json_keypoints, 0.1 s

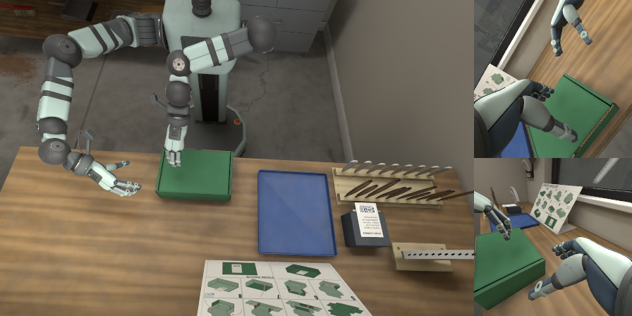R 602 -189 966, -36 60 -72, 86 51 0, 80, tips 12 -7 104, 17 85 106, 3 85 105, -11 86 102. L 517 -59 982, -7 1 -100, -98 16 7, 80, tips 12 7 104, 18 -85 105, 3 -86 105, -11 -86 102. Base. Camera 855 89 1687, -41 6 -91, -1 100 7
{"right": {"points": [645.3, -261.0, 1051.6, 559.5, -214.6, 965.7, 645.4, -163.3, 965.8], "thumb": [12.1, -7.3, 104.2], "index": [17.4, 85.3, 105.5], "middle": [3.3, 85.4, 105.5], "ring": [-10.6, 86.2, 102.0]}, "left": {"points": [524.6, -60.7, 1101.8, 467.5, -51.0, 985.4, 565.9, -67.0, 978.7], "thumb": [12.1, 7.2, 104.2], "index": [17.7, -85.0, 105.4], "middle": [3.0, -85.7, 105.2], "ring": [-10.6, -85.9, 102.3]}, "base": [0.0, 0.0, 0.000]}

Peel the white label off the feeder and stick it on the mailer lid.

{"right": {"points": [635.7, -259.3, 1058.1, 564.8, -210.0, 962.4, 645.0, -161.7, 974.4], "thumb": [12.1, -2.3, 104.2], "index": [17.4, 82.8, 105.5], "middle": [3.3, 80.9, 105.5], "ring": [-10.6, 80.7, 102.0]}, "left": {"points": [516.0, -32.3, 1104.1, 465.8, -20.2, 986.3, 555.4, -42.9, 982.1], "thumb": [12.1, 1.7, 104.2], "index": [17.7, -80.5, 105.4], "middle": [3.0, -80.7, 105.2], "ring": [-10.6, -81.4, 102.3]}, "base": [0.1, 0.1, 0.000]}
